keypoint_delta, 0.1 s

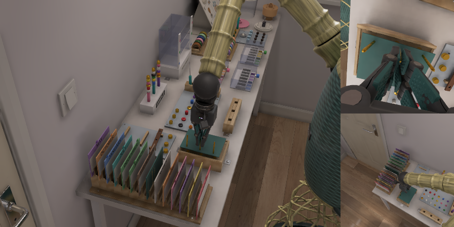R 125 982 1053, 0 100 0, -94 0 35, 4. Base. Camera 1091, 1 64 77, 100 -1 0

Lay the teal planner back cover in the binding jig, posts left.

R503502498498500502506501498 B500500500
